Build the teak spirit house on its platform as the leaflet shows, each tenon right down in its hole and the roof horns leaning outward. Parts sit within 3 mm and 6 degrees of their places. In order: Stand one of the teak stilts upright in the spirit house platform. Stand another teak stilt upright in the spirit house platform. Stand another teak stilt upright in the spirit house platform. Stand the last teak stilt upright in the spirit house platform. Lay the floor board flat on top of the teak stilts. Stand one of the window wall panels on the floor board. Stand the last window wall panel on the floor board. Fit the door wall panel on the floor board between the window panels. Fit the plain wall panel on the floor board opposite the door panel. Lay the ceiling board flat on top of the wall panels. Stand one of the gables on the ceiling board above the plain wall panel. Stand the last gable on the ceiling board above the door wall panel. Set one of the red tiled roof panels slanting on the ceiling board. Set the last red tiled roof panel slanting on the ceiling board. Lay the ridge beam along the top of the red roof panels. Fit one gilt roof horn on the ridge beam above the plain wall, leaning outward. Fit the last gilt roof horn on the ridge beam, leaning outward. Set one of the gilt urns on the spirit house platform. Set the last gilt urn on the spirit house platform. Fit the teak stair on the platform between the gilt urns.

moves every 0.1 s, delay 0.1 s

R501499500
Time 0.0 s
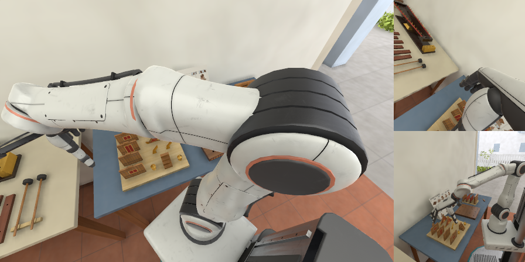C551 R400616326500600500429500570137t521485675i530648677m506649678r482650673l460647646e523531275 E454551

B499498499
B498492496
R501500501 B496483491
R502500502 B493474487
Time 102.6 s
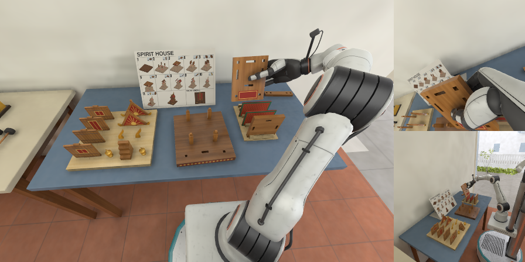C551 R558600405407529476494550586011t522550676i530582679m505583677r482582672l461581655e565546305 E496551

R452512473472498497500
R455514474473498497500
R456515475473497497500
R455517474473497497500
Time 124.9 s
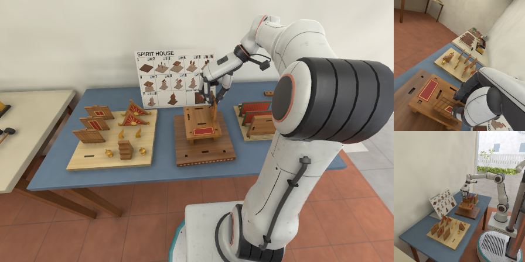C551 R520612382496600498400496495003t521554677i534577679m509579678r486561580l469559572e542534289 E496551

R500504499
R501505499t504516495i497490496
R501505499
R500499499
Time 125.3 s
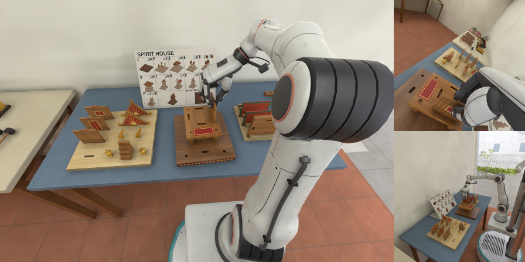C551 R520613382496600498400496495003t521554677i534577679m509579678r486561580l469559572e542534290 E496551

hold
hold
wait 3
R501499499t503511497i498493498m500495498
Rt501503499i500498499m500498499
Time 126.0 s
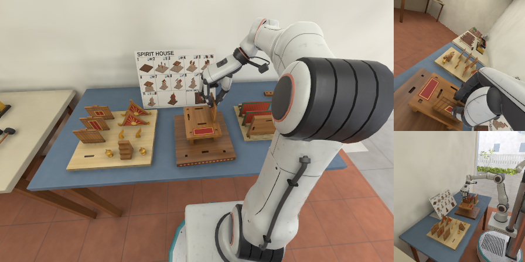C551 R520613382496600498400496495003t521554677i534577679m509579678r486561580l469559572e542534289 E496551

Rt500499500i500501500m500501500
Rt500499500i500501500m500502500
Rt500499500i500502500m500502500
Rt500498500i500502500m500502500
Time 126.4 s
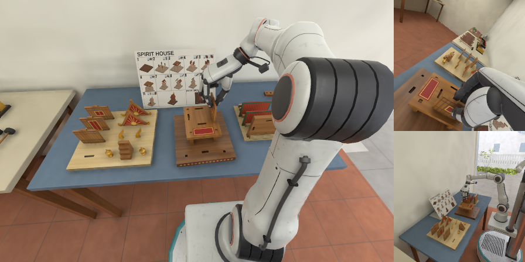C551 R520613382496600498400496495007t521551677i534579679m509581678r486561580l469559572e542534289 E496551

Rt500494500i500508500m500506500r500499502l500499502
Rt500492500i500511500m500508500l500499504
Rt500495500i500508500m500506500r500497508l500498504
Ri500503499r500498506l501498508
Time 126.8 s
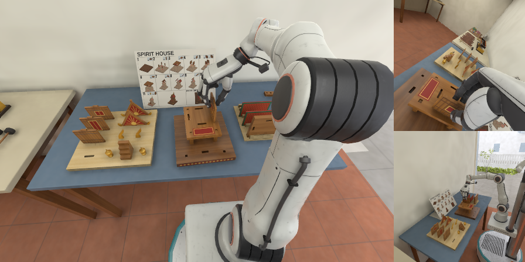C551 R520613382496600498400496495023t521544677i534589679m509588678r486559584l469557576e542534289 E496551

Rl501499505
Rr500500503l501500504
Rr500500503l501500502
Rr500500503l500500502
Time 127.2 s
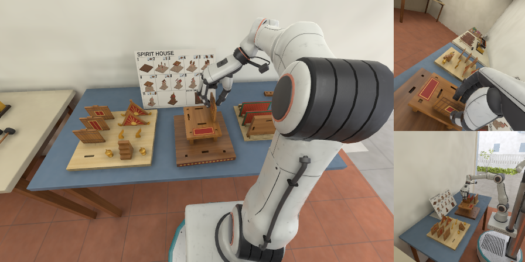C551 R520613382496600498400496495024t521544677i534589678m509589678r486558590l470556582e542534289 E496551

Rr500500503l500500502
Rt500500499r500500503
Rl501499501
R500497499l501499501
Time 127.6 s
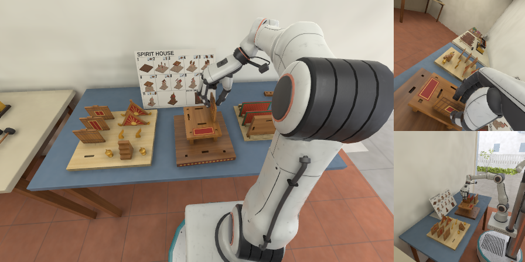C551 R520613382496600498400496495023t521544676i534589678m509589678r486557593l470556584e542534289 E496551

R500488499
R500478499
R501470499500502500500
R498469500500505499500
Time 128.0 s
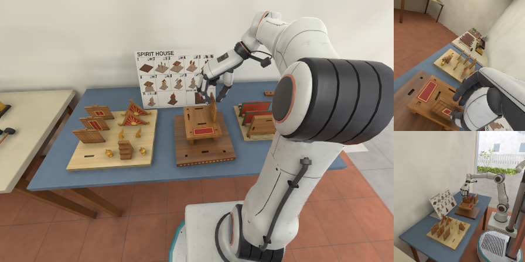C551 R520605382496600498400496496024t521544676i534589678m509589678r486557593l470555585e541533288 E496551

R488476503500511499500
R479486506500517500500
R475492507500519500500
R475494508500518500500
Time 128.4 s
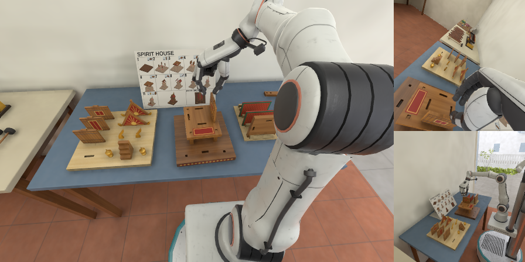C551 R513597385497600498402497519024t521544676i534589678m509589678r486557593l470555585e540532282 E496551

R480496506501514500500
R485497504501510500500
R492498502
hold
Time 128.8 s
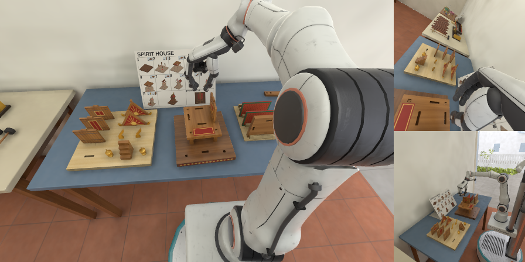C551 R506596387497600498406498533024t521544676i534589678m509589678r486557593l470555585e538531280 E496551

hold
hold
B500501500
B500507500
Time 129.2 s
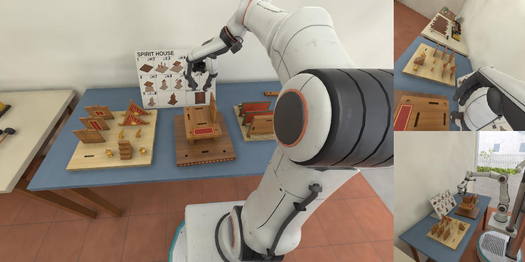C551 R506596387497600498406498533024t521544676i534589678m509589678r486557593l470555585e538531279 E496551

B500516500
B500528500
B499538500
B499548500
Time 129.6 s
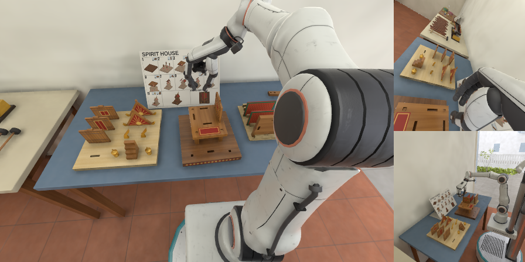C551 R506596387496600499406497533024t521544676i534589678m509589678r486557593l470555585e538531279 E496551

B499555500
B500560500
B500564500
B499567500
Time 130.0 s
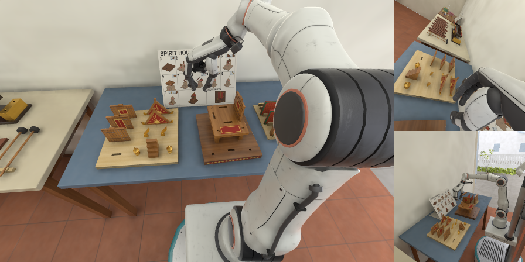C551 R506596387497600499406497533024t521544676i534589678m509589678r486557593l470555585e538531279 E496551

B499565500
B499564499
B499561499
B499556500
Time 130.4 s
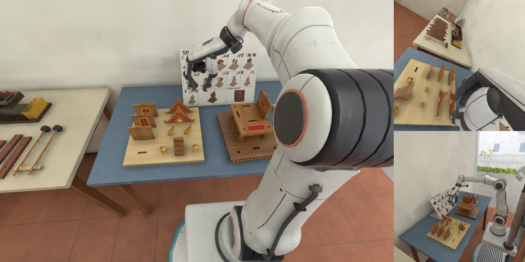C551 R506596387497600499406498533024t521544676i534589678m509589678r486557593l470555585e539531279 E496551

B500548500
R502499499 B500538500
B500527500
B500517500
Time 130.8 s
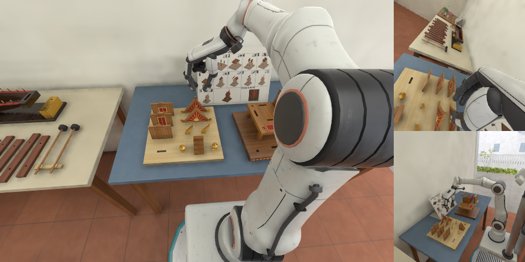C551 R506596387497600499406498533024t521544676i534589678m509589678r486557593l470555585e539531279 E496551

hold
hold
hold
hold
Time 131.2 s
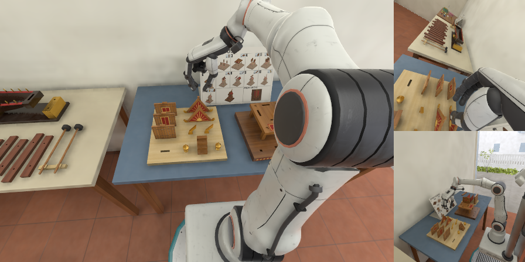C551 R506596387497600499406498533024t521544676i534589678m509589678r486557593l470555585e538531279 E496551

R499500500500501500500t500499500i500501500m500501500
R492502502500504500500t500494500i500506500m500506500
R484504505500508500500
R475506508500513499500
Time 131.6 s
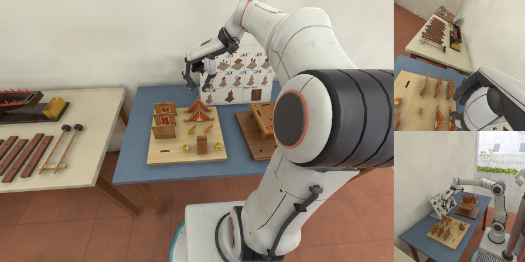C551 R502597389497600498408498539033t521540676i534594678m509594678r486557593l470555585e538531279 E496551

R470507510501518499500
R468508510501522499500
R469508510501523500500
R470508509502522500500
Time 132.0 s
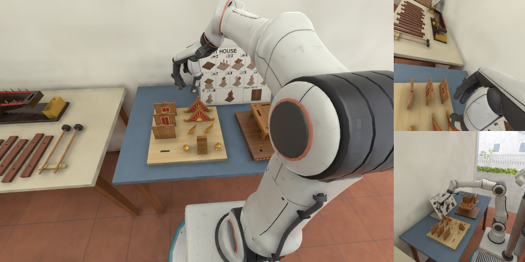C551 R489601394498600497424501565035t521538676i534595678m509595678r486557593l470555585e536531276 E496551

R472508509502522500500
R474507508502521500500
R476507508502520499500
R477507507502519499500
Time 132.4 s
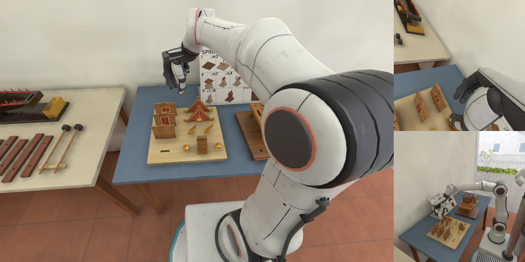C551 R478605398499600498448501585035t521538676i534595678m509595678r486557593l470555585e534531276 E496551

R477507507502518500500
R476509508502518500500
R476511508502519499500
R478518507501519499500
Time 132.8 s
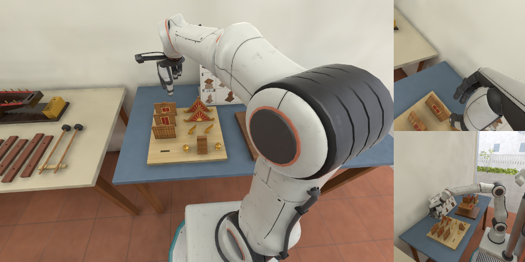C551 R466610402499600499477501597035t521538676i534595678m509595678r486557593l470555585e529532280 E496551

R483523506501517499500
R491523503501513499500
R497519500501508500500
R501511499501503500500
